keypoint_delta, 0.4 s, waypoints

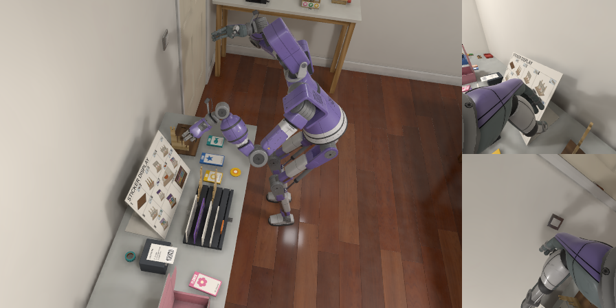R 15 1144 1766, -57 -6 -82, -79 29 53, 96, tips 15 -12 123, 21 106 124, 4 106 125, -13 107 122. L -141 1452 1373, -49 82 28, 56 5 83, 24, tips 15 -28 124, 24 -66 125, 6 -66 125, -10 -40 66. Base. Camera 1675, 4 76 65, 100 -5 0

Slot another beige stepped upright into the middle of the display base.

R500500500500500499500500499 L540498376569500536531500566t500500500i500501500m500500500r500500500 B500500500
